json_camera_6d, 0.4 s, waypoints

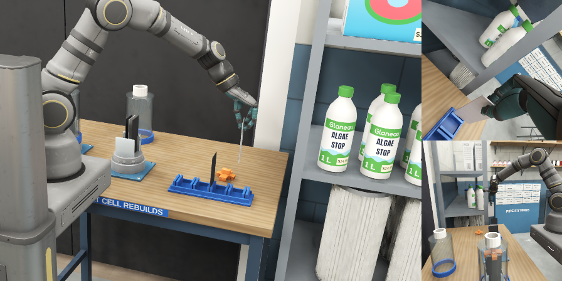R 93 -42 1310, -7 93 36, 97 15 -20, 0, tips 12 32 105, 17 41 105, 4 43 105. Base. Camera 657, 8 -93 -37
{"arm": {"position": [0.093, -0.042, 1.310], "rotation": [0.238, -0.336, 0.911, 0.969, 0.148, -0.198], "gripper": 0.000, "thumb": [0.012, 0.032, 0.105], "index": [0.017, 0.041, 0.105], "middle": [0.004, 0.043, 0.105]}, "base": [0.000, 0.000, 0.000]}

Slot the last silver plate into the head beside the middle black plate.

{"arm": {"position": [0.012, -0.098, 1.352], "rotation": [0.236, -0.333, 0.913, 0.970, 0.133, -0.203], "gripper": 0.000, "thumb": [0.014, 0.042, 0.102], "index": [0.017, 0.036, 0.104], "middle": [0.004, 0.041, 0.104]}, "base": [0.000, 0.000, 0.000]}
